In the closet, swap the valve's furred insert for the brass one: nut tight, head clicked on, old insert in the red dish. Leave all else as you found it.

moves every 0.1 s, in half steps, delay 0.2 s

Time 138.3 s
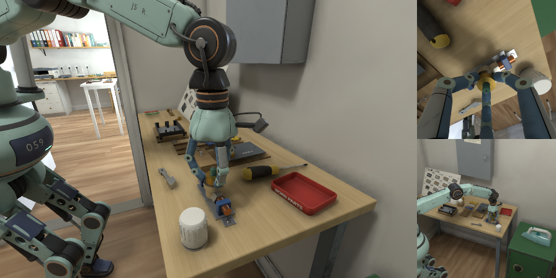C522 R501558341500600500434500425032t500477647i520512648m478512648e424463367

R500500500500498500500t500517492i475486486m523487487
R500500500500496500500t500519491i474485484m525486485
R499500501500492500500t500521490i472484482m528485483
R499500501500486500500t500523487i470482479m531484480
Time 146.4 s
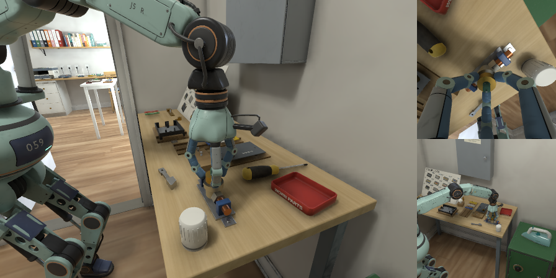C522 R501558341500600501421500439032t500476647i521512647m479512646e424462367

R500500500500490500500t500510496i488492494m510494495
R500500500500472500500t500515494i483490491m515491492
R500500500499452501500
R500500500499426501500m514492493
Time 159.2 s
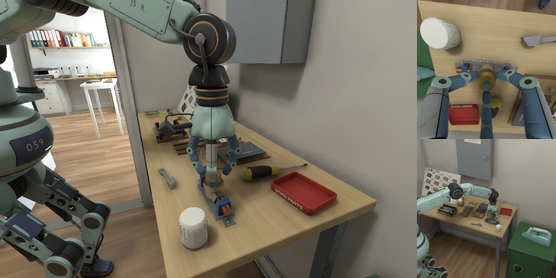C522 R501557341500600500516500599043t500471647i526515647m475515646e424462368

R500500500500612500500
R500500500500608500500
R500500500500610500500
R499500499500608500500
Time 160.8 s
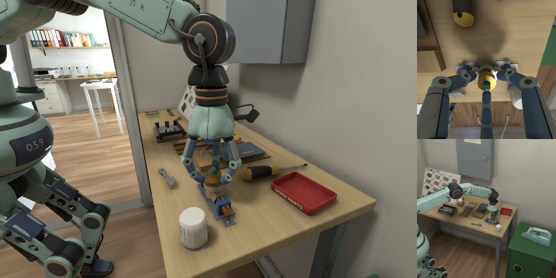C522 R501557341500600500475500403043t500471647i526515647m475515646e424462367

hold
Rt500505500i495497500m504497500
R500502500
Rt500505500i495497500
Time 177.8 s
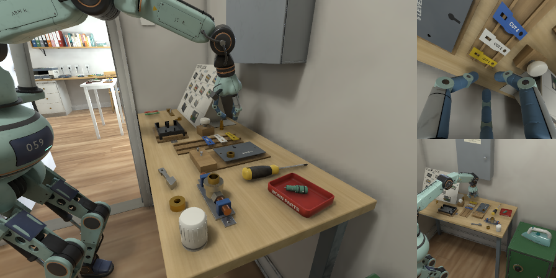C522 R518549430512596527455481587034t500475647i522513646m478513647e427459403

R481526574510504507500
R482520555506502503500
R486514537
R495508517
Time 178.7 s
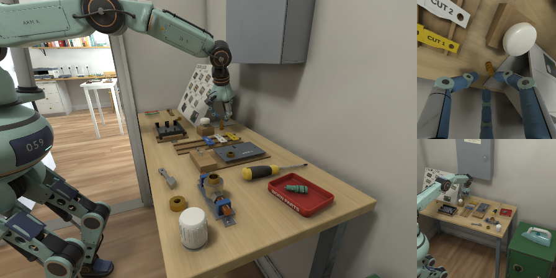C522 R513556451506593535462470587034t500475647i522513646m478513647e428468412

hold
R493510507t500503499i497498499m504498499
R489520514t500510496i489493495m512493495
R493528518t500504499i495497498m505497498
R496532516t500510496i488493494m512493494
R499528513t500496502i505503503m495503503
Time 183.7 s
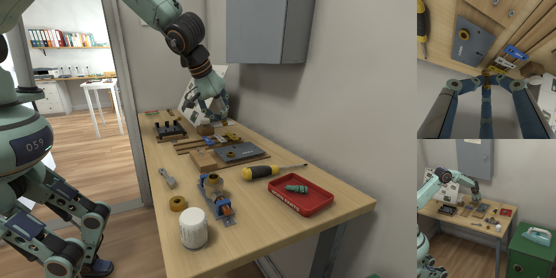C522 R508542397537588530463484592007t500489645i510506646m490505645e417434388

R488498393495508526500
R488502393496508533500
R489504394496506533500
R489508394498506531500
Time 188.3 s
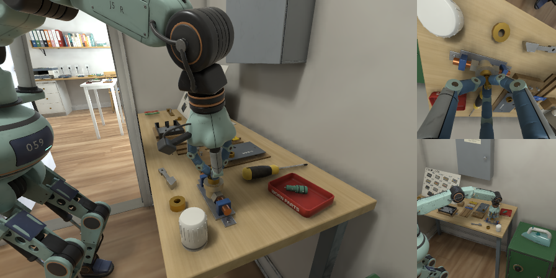C522 R501555341506597522481480596007t500490645i510507646m491506646e422465360

Rt500496500i503501500m497501500
R500502500500498500500t500494501i504502500m495502500
R499490501t500478502i516509500m483509500
R497474500500498500500t500472502i518510500m483510500
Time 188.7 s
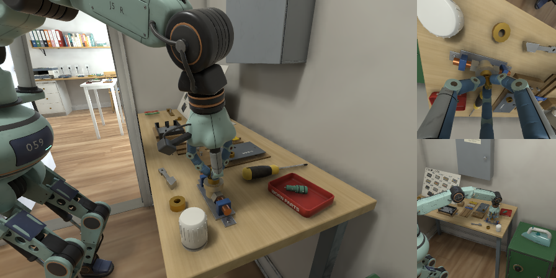C522 R501555341506597522481480596012t500489644i513508646m488508646e422465360

R489458497496490499500t500481501i513507500m487507500
R474452495492478500500t500495500
R456464491489472500500
R440486487489470500500
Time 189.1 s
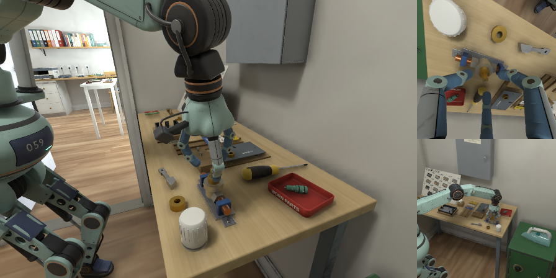C522 R499549340505598520475482595053t500463646i529517646m472517646e421460361

R436500485489468500500
R440514487487468502500
R455534489487470502500
R470550493487470502500
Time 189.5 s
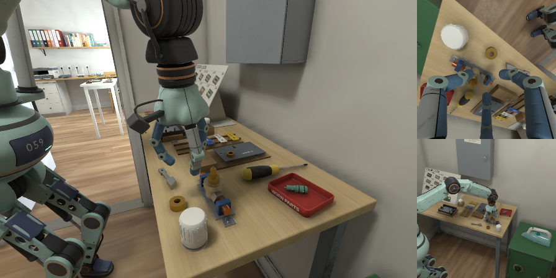C522 R487546337502599512453490588053t500465646i530517646m471517646e416445363

R486558497489472500500
R497556500490476499500
R501544501492482500500
R500530500494488500500
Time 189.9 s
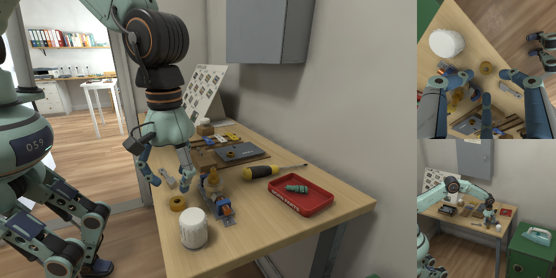C522 R481557336500600503435498576053t500466646i530517646m471517646e416443364

R500514500
hold
hold
hold
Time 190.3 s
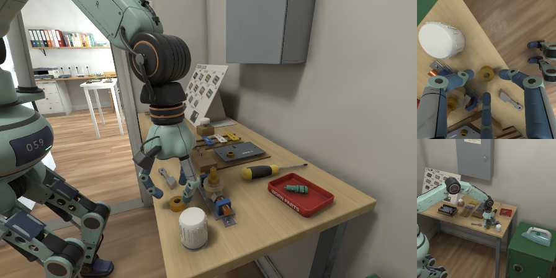C522 R481563336500600500430500571053t500466646i530517646m471517646e418447364

hold
R500518500
R500534500
R500536500
R501528499
R500518500
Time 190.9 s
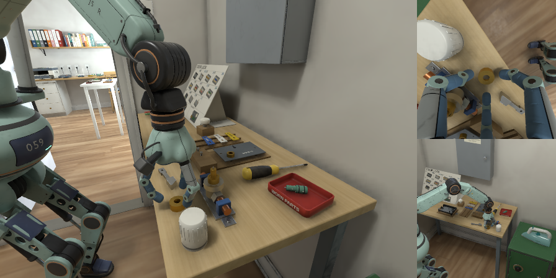C522 R481566336500600500430500572053t500466646i530517646m471517646e419449364

hold
hold
hold
hold
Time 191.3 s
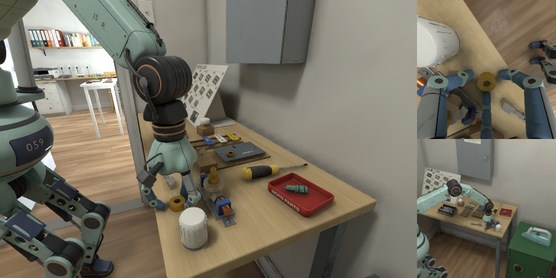C522 R481570336500600500430500572053t500466646i530517646m471517646e420452364

Rt500505500i496498500m504498500
hold
Ri496498500
Rt500504500i496498500m503498500
R500498500500498500500t500504500i496498500m503498500
Rt500504500i496498500m503498500
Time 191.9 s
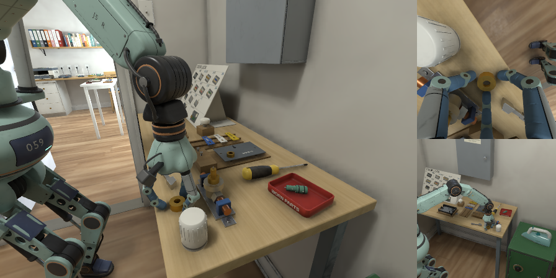C522 R481570336500600500430500572044t500470646i526516646m474515646e419452364

Rt500504500i496497500m503498500
Rt500504500i496497500m503498500
Rt500504500i496497500m503498500
Rt500499500i501500500m503498500
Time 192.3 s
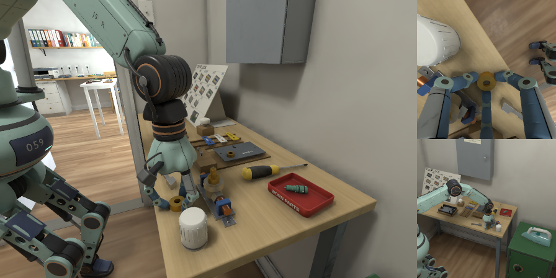C522 R481570336500600500429500571035t500475646i522513646m477513646e419452364

R500500500500498500500t500501500i499499500m499500500
Rt500508497i490494496m508495497
R499488499t500515494i482490491m515491492
R499472499500498500500t500513495i484491492m514492493
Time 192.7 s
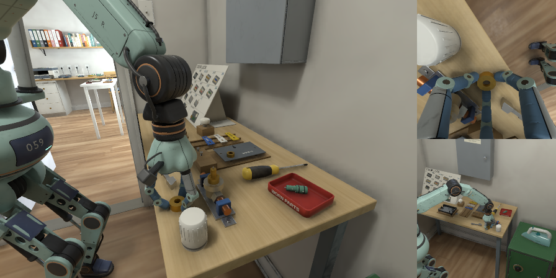C522 R481570336500600500429500570033t500476647i521512647m479512646e419452364

R500450500500496500500t500513494i483489491m516491492
R501432501500492500500m516492492
R506416503500486500500
R516414504500484500500t500513494i482489490m517492492
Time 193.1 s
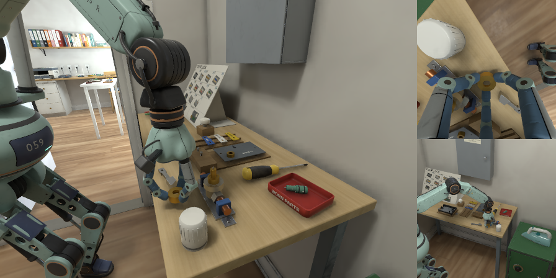C522 R481562336500600500427500569028t500478646i519511646m480511646e418447364

R544434512500484503500t500515493i479488488m519490490
R571458519500484503500t500517492i477487486m521489488
R578484523500486500500t500518492i476486486m522488488
R568500519500488500500
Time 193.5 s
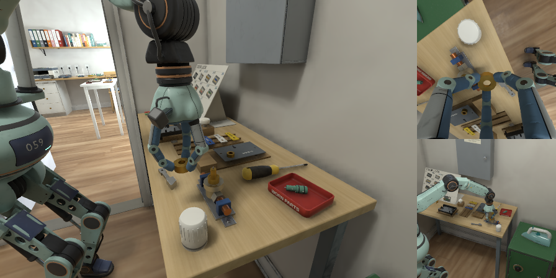C522 R488546338500600500420500559028t500479646i520511646m481511645e416441367

R545512514500492500500
R524520507501496499500
R510514501
hold
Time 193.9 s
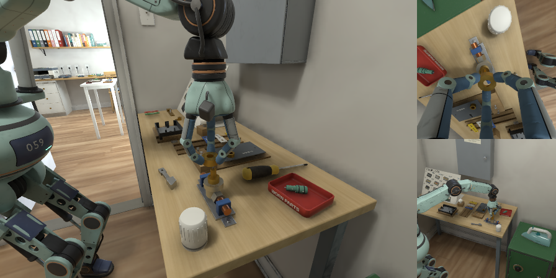C522 R500547341499600500415499553027t500479646i519511646m481511645e422455368

R500498500499500499500
hold
hold
hold
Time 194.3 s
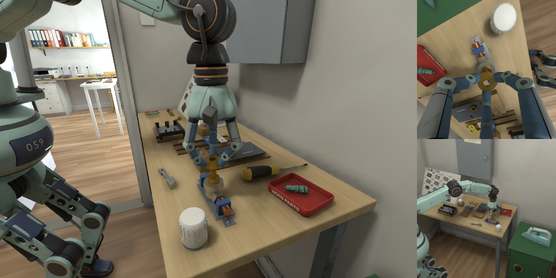C522 R501548341500600500415500553027t500479646i519511646m481511645e423457368

R500502500
R501504501
R501508501
R500510500
R501510499
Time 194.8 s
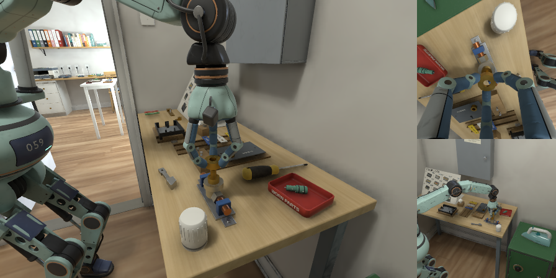C522 R501549342500600500415500553027t500479646i519511646m481511645e423457368

R500510500t500515493i478489488m519491490
R500510500t500512495i482491491m515493493
R500510500
R500512500
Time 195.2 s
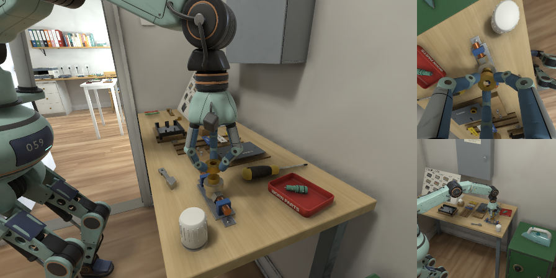C522 R501551341500600500415500553028t500479646i519511646m481511645e423458368

R500512500
R500510500
R500510500
R500510500
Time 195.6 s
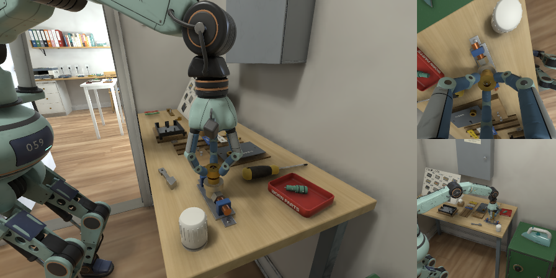C522 R501553341500600500415500553028t500479646i519511646m481511645e424460368

R500510500
R500510500
R500514500t500513494i481490490m517492492
R500500500t500515493i478488488m521490490
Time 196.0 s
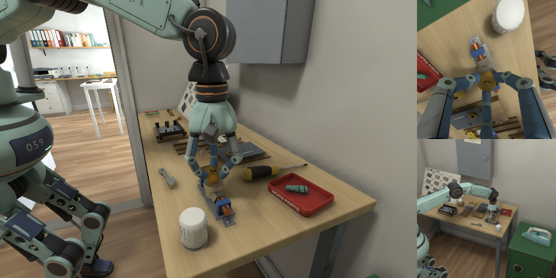C522 R501555341500600500415500553028t500479646i519512646m481511646e424461368

Rt500516492i477487487m523489488
hold
hold
Rm522490488
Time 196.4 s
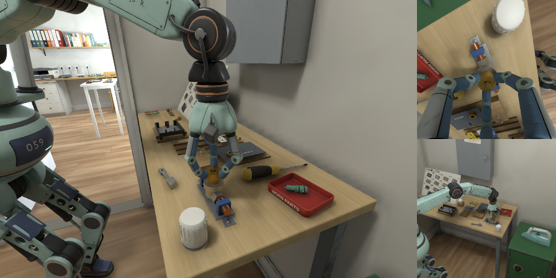C522 R501555341500600500415500553028t500480646i519512646m481511646e424461368

hold
Rt500517492i476486486m523489487
R500492500
R500478500
R500466500t500513494i480489489m519492490
R500466500t500511495i482491491m516493492
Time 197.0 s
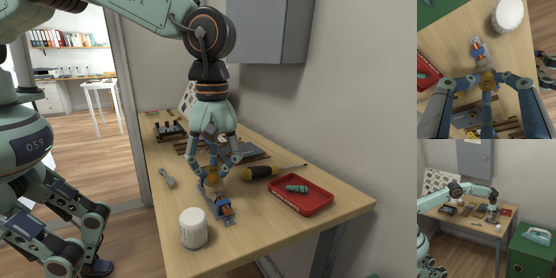C522 R501554341500600500415500553027t500480646i519511646m481511646e424461368

R500478500
R500490500
Rm517493492
hold
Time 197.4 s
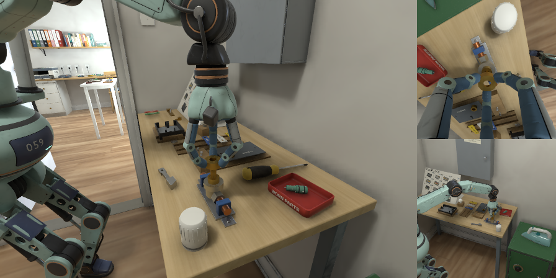C522 R501548341500600500415500553028t500479646i519512646m481512646e423457368

hold
hold
R500504500
R501506499
R501508499
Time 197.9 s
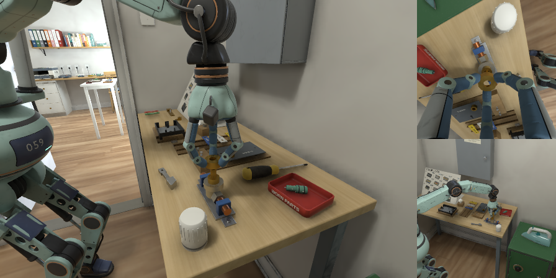C522 R501548341500600500415500553028t500479646i519512646m481512646e423457368

R500510500
R500512500
R500510500
R500510500
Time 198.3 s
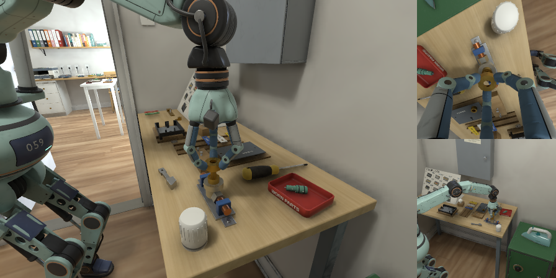C522 R501550341500600500415500553028t500479646i519512646m481512646e423458368

R500510500
R500512500
R500510500
R500510500
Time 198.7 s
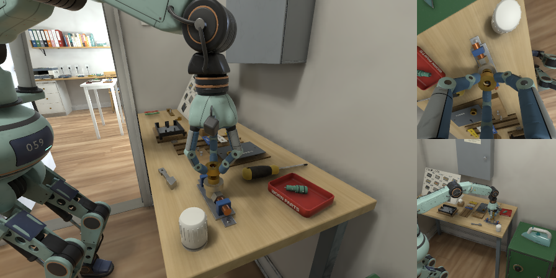C522 R501552341500600500415500553028t500479646i519512646m481512646e423460368

R500510500
R500510500
R500510500
R500512500i481491490m517492491
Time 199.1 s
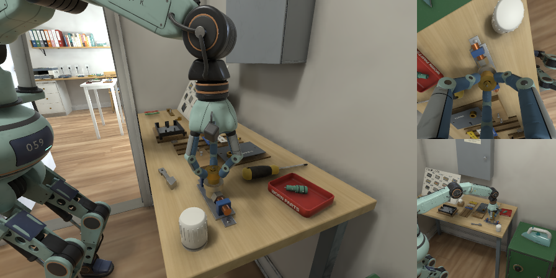C522 R501555341500600500415500553028t500479646i519512646m481512646e424461368

R500514500t500513495i478489489m520490490
R500494500t500512495i479490489m519491490
Rt500511495i480491490m518492491
hold
